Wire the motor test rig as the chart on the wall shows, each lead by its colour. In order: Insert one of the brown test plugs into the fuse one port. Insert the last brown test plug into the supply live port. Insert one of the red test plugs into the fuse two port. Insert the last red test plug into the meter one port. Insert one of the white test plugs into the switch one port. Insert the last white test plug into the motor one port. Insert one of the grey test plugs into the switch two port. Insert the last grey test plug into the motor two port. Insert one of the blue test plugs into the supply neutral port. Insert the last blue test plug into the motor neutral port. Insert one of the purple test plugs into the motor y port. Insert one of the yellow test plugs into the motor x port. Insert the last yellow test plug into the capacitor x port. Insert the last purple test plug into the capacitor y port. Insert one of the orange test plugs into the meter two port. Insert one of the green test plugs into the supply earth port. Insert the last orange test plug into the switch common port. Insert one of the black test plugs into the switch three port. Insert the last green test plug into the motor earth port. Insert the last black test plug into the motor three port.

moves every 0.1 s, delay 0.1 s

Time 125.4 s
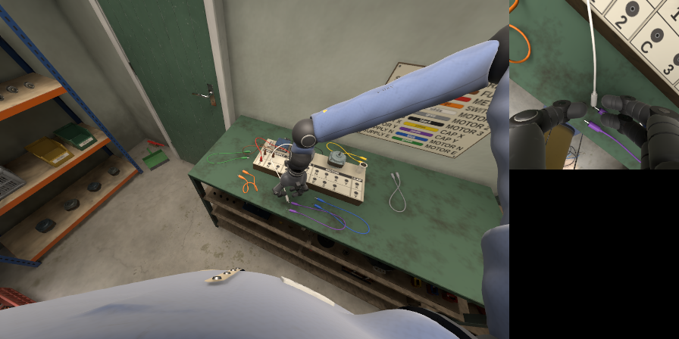C552 R539681351499600506598500521020t500478658i515520660m485521660e627533341

R496520506506499501500e506523500
R497513503e508522498
R498507501
hold
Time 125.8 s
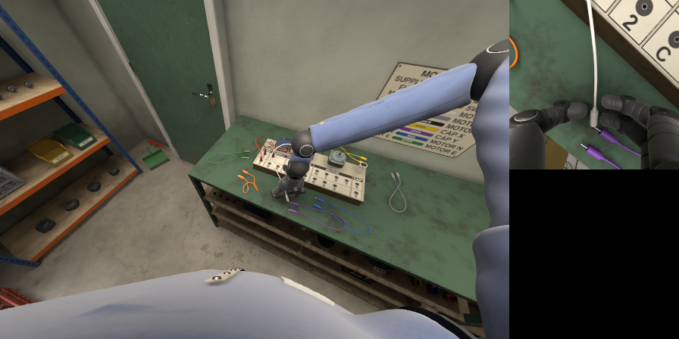C552 R538688354498599511598500522020t500478658i515520660m485521660e629541341

R499500499
hold
hold
R499499498
R500499497
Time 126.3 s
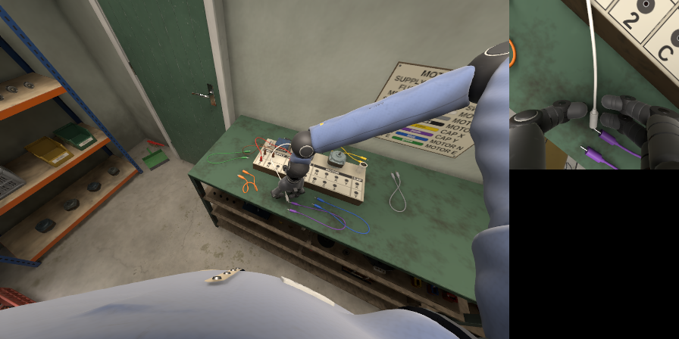C552 R538688354498599512598500522020t500478658i515520660m485521660e629541341

hold
hold
hold
Rt500504500i500495500m500495500
hold
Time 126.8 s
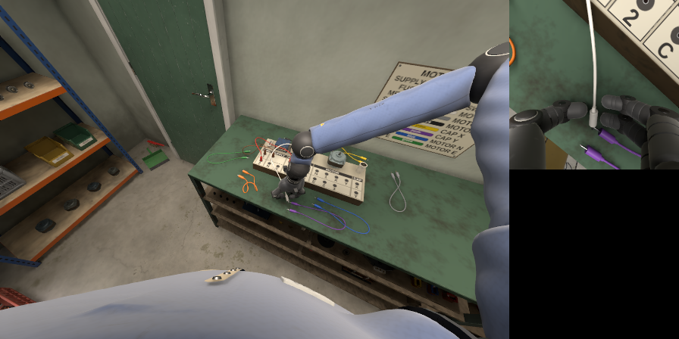C552 R538688353498599512598500522020t500478658i515520660m485521660e629541341

Rt500504500i500495500m500495500
Rt500503500i500495500m500495500
Rt500503500i500495500m500495500
Rt500503500i500495500m500495500
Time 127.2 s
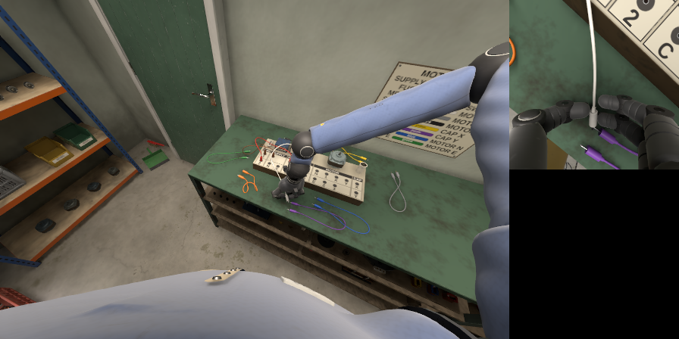C552 R538688353498599512598500522009t500483658i515514660m485515660e629541341

Rt500498500i500495500m500500499
Ri500495500m500501499
Ri500495500
Ri500495500
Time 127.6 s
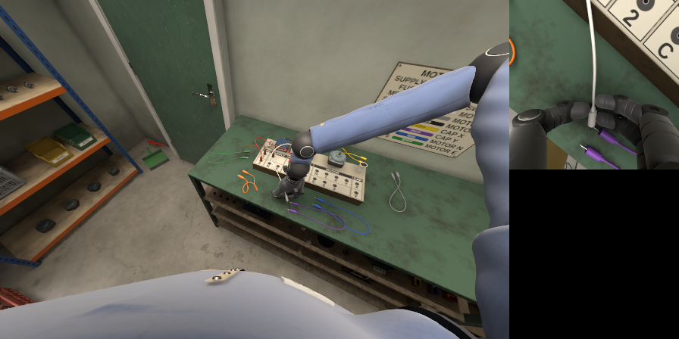C552 R538688353498599512598500522008t500482659i515510660m485514660e629541341

Ri500495500
Rt500503499i500499499m500498499
Rt500506498i500498498m500497499
Rt500505498i500499498
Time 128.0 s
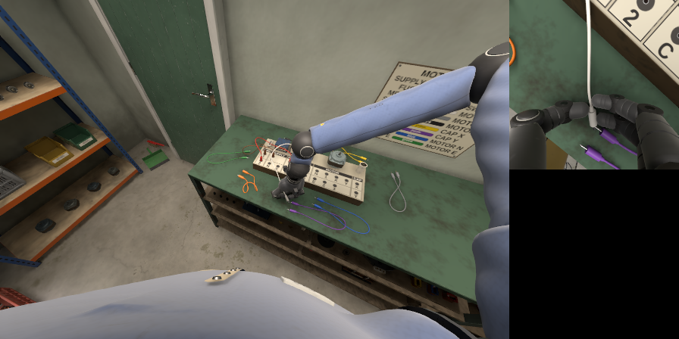C552 R538688353498599512598500522006t500482659i515506660m485514660e629541341

R498498499t500504499
R498496499m500497499
R499492499
R499487499i500498499m500496499
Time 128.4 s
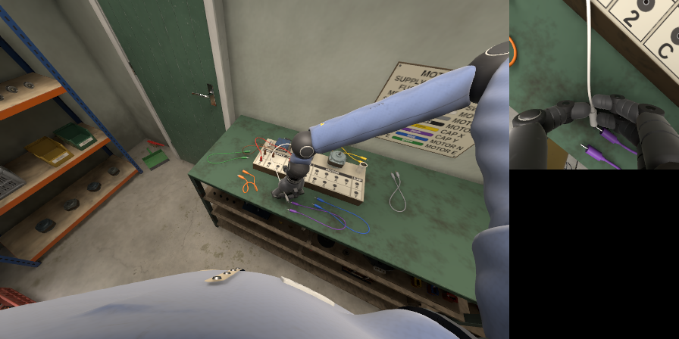C552 R538687353498599512598500522004t500483659i515506660m485514660e629540341

R499479500
R499470500t500504499
R499472499t500504498i500497499
R499486499500500500500m500496498
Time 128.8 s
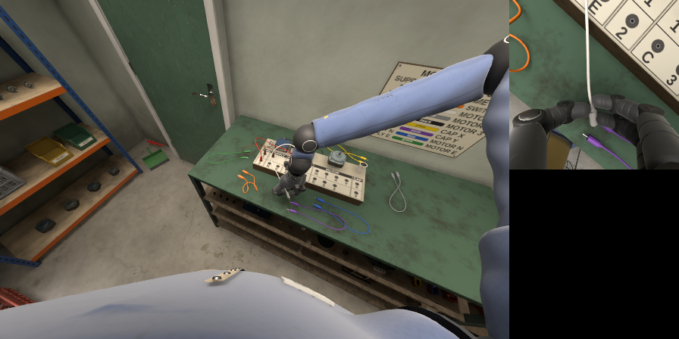C552 R538677353498599512598500522004t500484659i515506660m485514661e631532339

Rt500505498m500495498
Ri500496498
hold
hold
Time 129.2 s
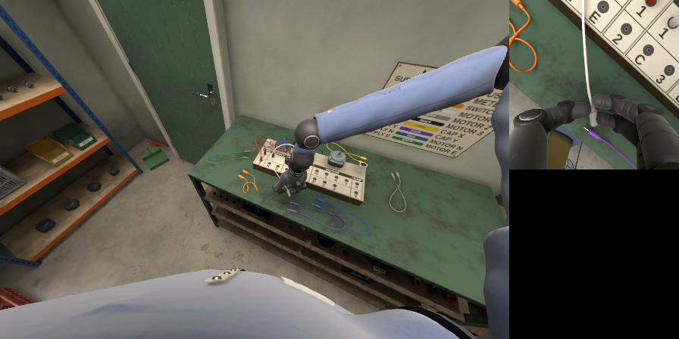C552 R538676353497599512598500522003t500484659i515505660m485514661e631532338

R499489499500504500500t500505497m500494497
R499476499500508500500
R499460500500513500500t500506497i500496498e500471493
R499447500500519499500e499459491
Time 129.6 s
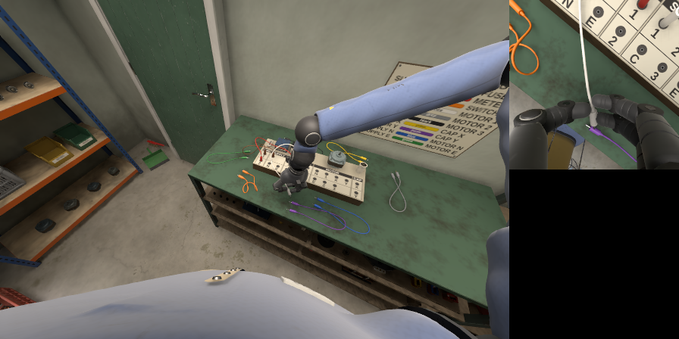C552 R538669353498599512599500513003t500484659i515505660m485514661e631524337

R500439500500526499500t500507497m500493497e500456487
R502436502500532499500i500495497e501455484
R507437504499539499500e503455481
R511442506499545499500e504462481
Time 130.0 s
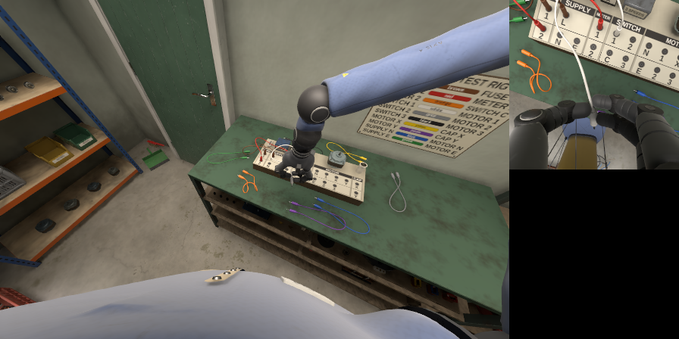C552 R540642354503599512596500471002t500485659i515505660m485514661e631504330

R514450507499549499500e505470482
R516457508500552499500e506477484
R518469509500553499500e507488488
R519480509499553499500e507492490
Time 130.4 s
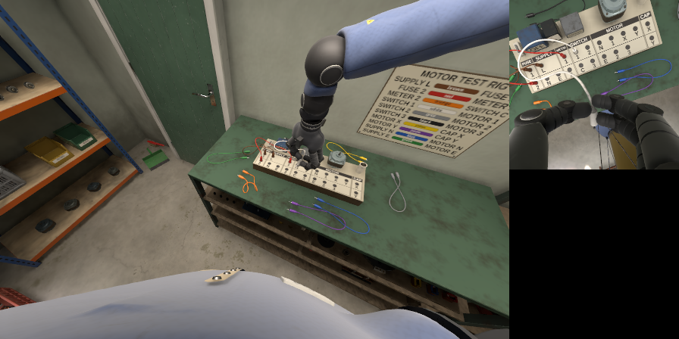C552 R547622357510599507549501413002t500485659i515505660m485514661e634494323

R520489508499552499500e502486490
R519494509500551499500e497477488
R519496509500552499500e503486489
R520497508500552499500e514505491
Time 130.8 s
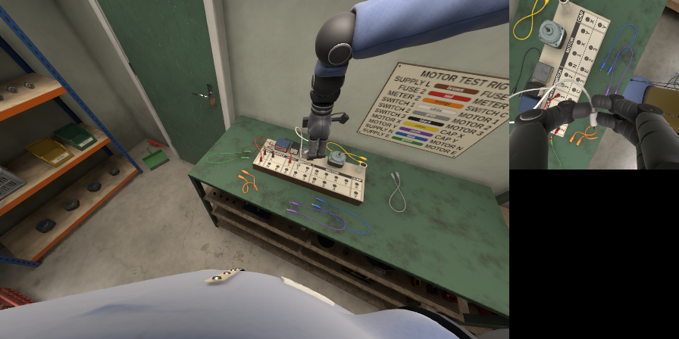C552 R556618361511599497471500404002t500485659i515505660m485514661e634487318

R522499509500552499500e521515492
R523500509499552499500e523518492
R521499509497552498500e521519494
R519499509495551497500e514511494
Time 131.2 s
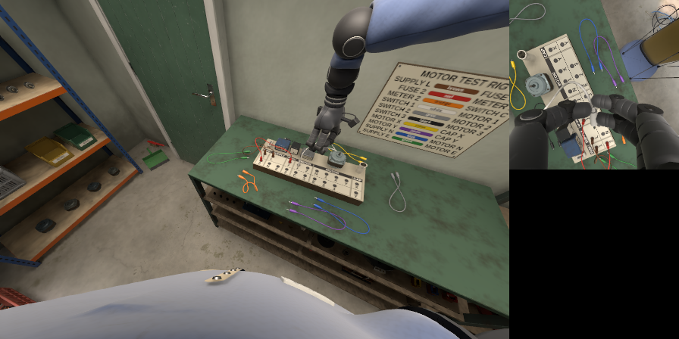C552 R567618365505599488410499456002t500485659i515505660m485514661e643493314

R519498509493550498500e511504492
R519498508490551499500e518513491
R520499508487551502500e528527488
R522501508486549505500e535536483
